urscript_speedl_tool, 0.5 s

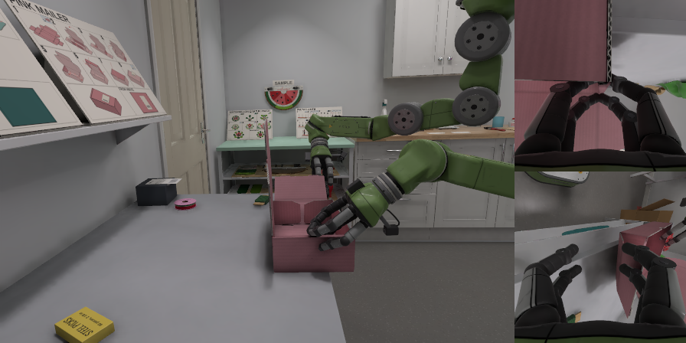R 201 285 1005, -6 73 -68, -3 -68 -73, 62, tips 18 -39 147, 18 39 147, -18 39 147, -18 -39 147. L 115 277 615, -80 60 6, -7 1 -100, 3, tips 17 13 146, 18 -7 146, -18 -6 146, -18 3 145. Base. Camera 1215, -1 22 98, 100 4 0

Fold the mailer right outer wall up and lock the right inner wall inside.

speedl(in_tool([-0.137, -0.022, 0.004, 0.07, -0.01, 0.00]), a=5) # right
rq_move(130) # right
set_thumb([0.000, 0.000, 0.000]) # right
set_index([0.000, 0.000, 0.000]) # right
set_middle([0.000, 0.000, 0.000]) # right
set_ring([0.000, 0.000, 0.000]) # right
speedl(in_tool([0.000, -0.001, 0.000, 0.00, 0.00, 0.00]), a=5) # left
rq_move(255) # left
set_thumb([0.000, 0.000, 0.000]) # left
set_index([0.000, 0.000, 0.000]) # left
set_middle([0.000, 0.000, 0.000]) # left
set_ring([0.000, 0.000, 0.000]) # left
set_base([0.000, 0.000, 0.000])
